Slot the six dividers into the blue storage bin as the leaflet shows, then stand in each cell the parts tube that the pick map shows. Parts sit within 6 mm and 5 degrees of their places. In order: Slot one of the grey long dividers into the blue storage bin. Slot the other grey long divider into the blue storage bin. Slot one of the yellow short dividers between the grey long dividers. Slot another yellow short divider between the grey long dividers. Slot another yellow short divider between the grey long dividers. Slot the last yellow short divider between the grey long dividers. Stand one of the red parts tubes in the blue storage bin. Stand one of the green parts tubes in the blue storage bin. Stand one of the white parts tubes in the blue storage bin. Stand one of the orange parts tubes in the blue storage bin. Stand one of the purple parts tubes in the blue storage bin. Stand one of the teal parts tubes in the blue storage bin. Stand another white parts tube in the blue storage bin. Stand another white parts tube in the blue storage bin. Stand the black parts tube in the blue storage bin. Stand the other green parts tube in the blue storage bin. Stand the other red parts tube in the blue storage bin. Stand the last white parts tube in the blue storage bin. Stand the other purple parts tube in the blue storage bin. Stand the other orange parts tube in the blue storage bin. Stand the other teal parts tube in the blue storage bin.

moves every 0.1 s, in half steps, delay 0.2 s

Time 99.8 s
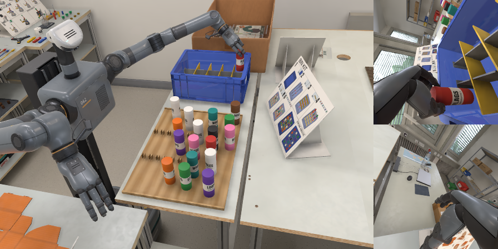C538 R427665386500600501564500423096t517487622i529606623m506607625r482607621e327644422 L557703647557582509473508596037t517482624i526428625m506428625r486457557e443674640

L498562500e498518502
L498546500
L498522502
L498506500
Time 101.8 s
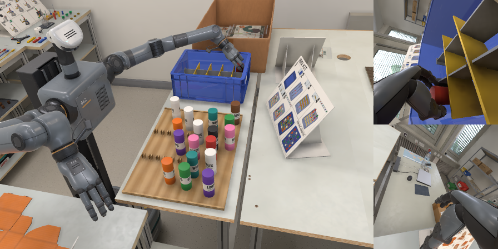C538 R427665386500600501564500423096t517487622i529606623m506607625r482607621e328644422 L557720647557582509473508596051t517487624i527420625m506419625r487459563e442679640

L500432500
L498402500
L494392479499498506500
L487402443496492511500
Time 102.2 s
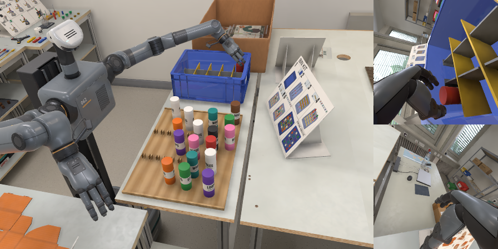C538 R427665386500600501564500423096t517487622i529606623m506607625r482607621e328644422 L557710647557582509473508596051t517487624i527420625m506419625r487459566e443677641

L483426408495486519500e479464515
L479458385491482527500e484468509
L479484373486478532500e498482500
L480502371484476534500e507494493
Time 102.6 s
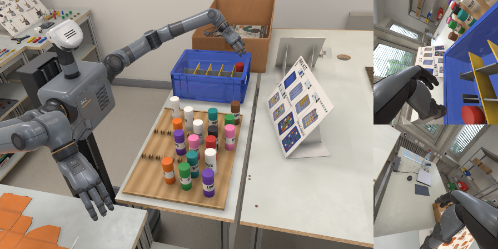C538 R427665386500600501564500423096t517487622i529606623m506607625r482607621e328644422 L554691633547588511465507593051t517487624i527420625m506419625r487459566e440668642

L480512371484476534500
L479516373482476533500
L477520374480476533500
L477522374478476531500
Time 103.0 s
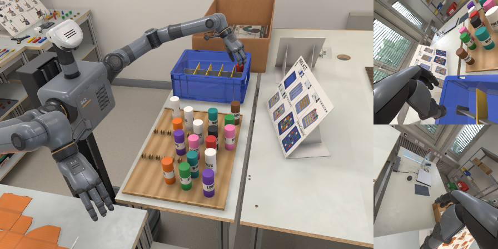C538 R427665386500600501564500423096t517487622i529606623m506607625r482607621e327643422 L547693601519598506445505583051t517487624i527420625m506419625r487459566e443667640

L479526375477476530500
L479526375475476530500e529520474
L478528379475476528500e525520474
L476528378475476526500e523524473
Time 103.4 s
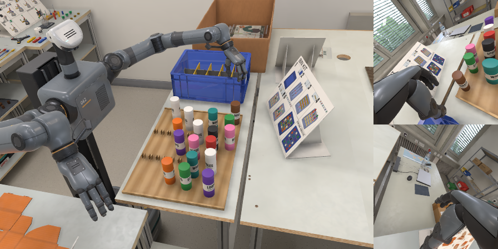C538 R427665386500600501564500423096t517487622i529606623m506607625r482607621e327643422 L541698573496600491429503571051t517487624i527420625m506419625r487459566e449671634

L476528378474476524500e521528473
L476526378474478522500e519528473
L477528388477482518500e517526474
L480524403482486513500
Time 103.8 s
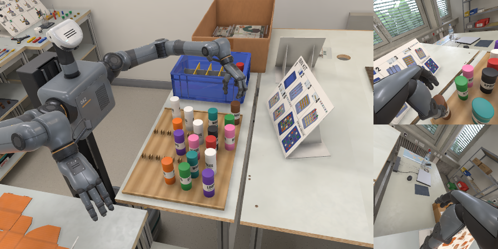C538 R427665386500600501564500423096t517487622i529606623m506607625r482607621e327643422 L536703549482595474419501558051t517487624i527420625m506419625r487459566e453675630

L486516431488490508500
L491510458493494503500
L496504477
L498504489498498500500
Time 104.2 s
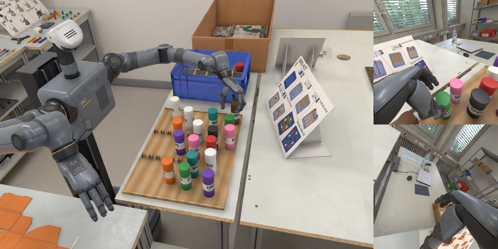C538 R427665386500600501564501423096t517487622i529606623m506607625r482607621e327644422 L531708530477589461414500550051t517487624i527420625m506419625r487459566e457680624

hold
hold
hold
hold
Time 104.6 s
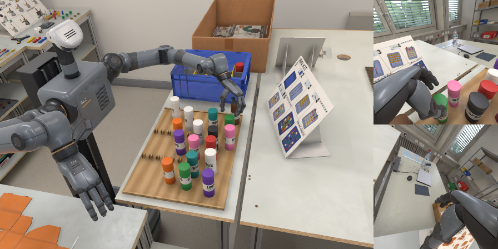C538 R427665386500600501564500423096t517487622i529606623m506607625r482607621e327644422 L531708528478589460413501549051t517487624i527420625m506419625r487459566e458682623

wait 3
L500514500500502502500t500502500i500498500m500499500
L498528500
L498536500
L500538500
L500534500
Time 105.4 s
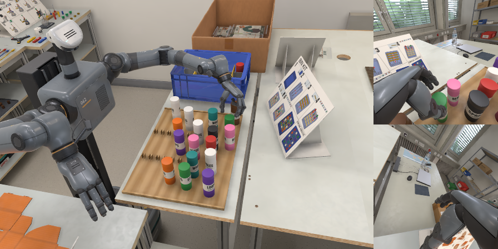C538 R427665386500600501564500423096t517487622i529606623m506607625r482607621e327644422 L531712528476588460413500550053t517488624i527418625m506419625r487459566e457684623

L500526500
L500514500
L500504500
hold
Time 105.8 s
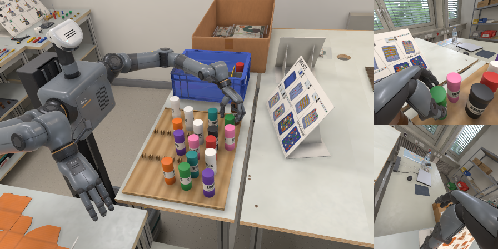C538 R427665386500600501564500423096t517487622i529606623m506607625r482607621e327644422 L531719528476588460413500550054t517488624i527418625m506418625r487459566e457686622

hold
Lt500497500i500503500m500504500
Lt500495500i500505500m500506500
Lt500495500
Lt500496500i500505500m500506500
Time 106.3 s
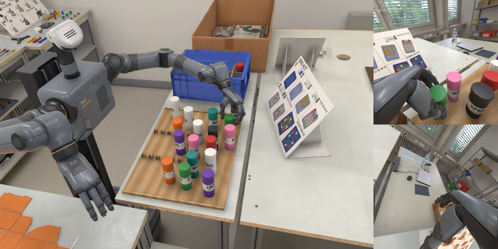C538 R427665386500600501564500423096t517487622i529606623m506607625r482607621e327644422 L531719528476588460413500550049t517486624i526421625m506422625r487459566e457686622

Lt500496500i500505500m500506500
Lt500496500i500505500m500506500
Lt500501500i499505500m500501500
Lt500493499i500503499m500504498
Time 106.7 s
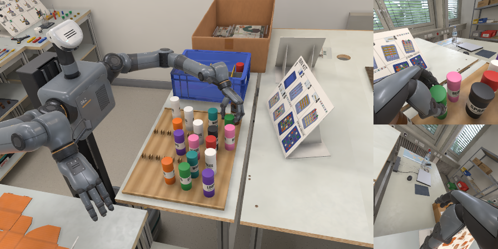C538 R427665386500600501564500423096t517487622i529606623m506607625r482607621e327644422 L531719528477588460413500550040t517483624i526426625m506428625r487459566e457686622

Lt501485497i500505499m500507497r500500497
Lt502478495i499508498m500509497
L500496500m500509497r500500497
L498476500t502480496i499510498m500511497r500500497
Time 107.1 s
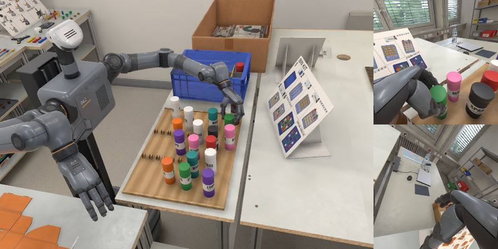C538 R427665386500600501564500423096t517487622i529606623m506607625r482607621e327644422 L531719528476588460413500550037t517481623i526427625m506428625r487459564e457686622

L498448502
L499418504500498500500r500500497
L500396510500496500500
L503388531500486500500r500499497e498450514
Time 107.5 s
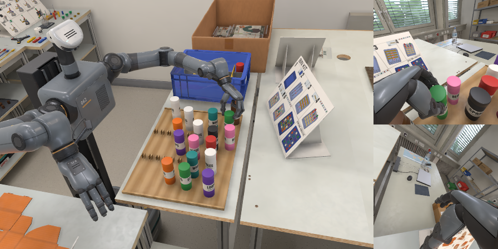C538 R427665386500600501564500423096t517487622i529606623m506607625r482607621e327644422 L531709528477588459413500549037t517481623i526427625m506429625r487459561e457682623

L506396558500474500500e482446533
L512412585500462500500
L513430602500454500500t501480496r500499498
L516448610500450502500
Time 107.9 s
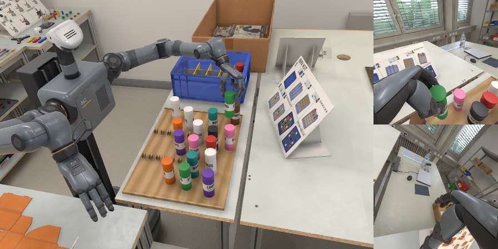C538 R427665386500600501564501423096t517487622i529606623m506607625r482607621e327644422 L532689537483589457407500536037t517481623i526427625m506429625r487458558e456674626

L517460615500450502500
L518468617500450500500
L517470616500448500500
L517470616502448500500
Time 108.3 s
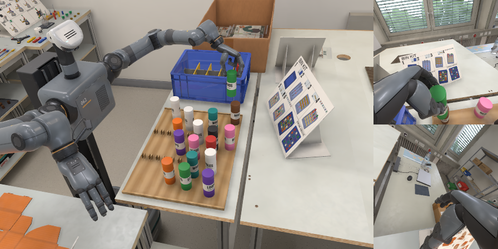C538 R427665386500600501564500423096t517487622i529606623m506607625r482607621e328644422 L537678561500588453400500499037t516481623i526427625m506429625r486457556e446666637

L516472618502448500500
L518482619502450500500
L519498615502452500500e469472513
L516536596500462500500
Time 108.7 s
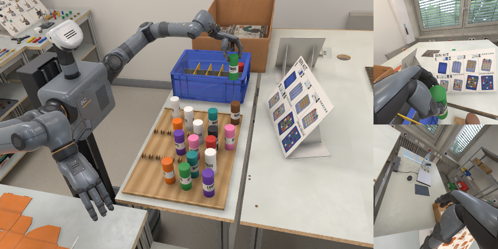C538 R427665386500600501564500423096t517487622i529606623m506607625r482607621e328644422 L542672590520589458410500457037t516481623i526428625m506429625r486457556e435657644

L512568571500476500500
L508582538502488500500
L504576513
L500554498
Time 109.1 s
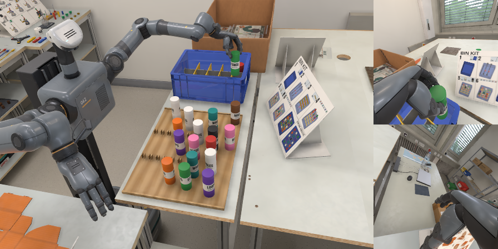C538 R427665386500600501564500423096t517487622i529606623m506607625r482607621e327643422 L545682605527589463420500440037t516481623i526428625m506429625r486457556e430653646

L498530498
L498514500
L500506500
L500502500
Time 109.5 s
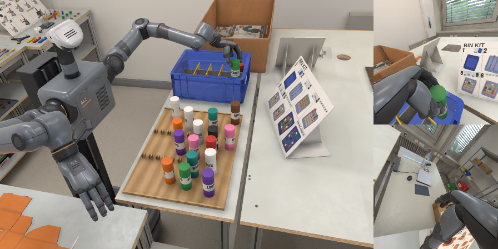C538 R427665386500600501564500423096t517487622i529606623m506607625r482607621e327643422 L545692605528589463420500440037t516481623i526428625m506429625r486457556e429654647

hold
hold
hold
L498522498
L500546498502500502500
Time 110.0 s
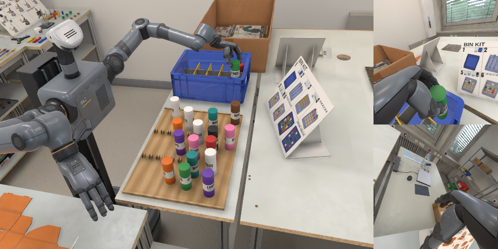C538 R427665386500600501564500423096t517487622i529606623m506607625r482607621e327643422 L545693605528589463420500440037t516481623i526428625m506429625r486457556e429654647

L500566500
L502574500
L500578500
L498574500t503480496
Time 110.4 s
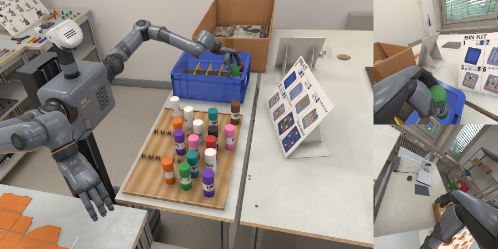C538 R427665386500600501564500423096t517487622i529606623m506607625r482607621e327643422 L545706605527589464420499440037t516481623i526428625m506429625r486457556e430658647

L498562500
L500548500
L500524500
hold
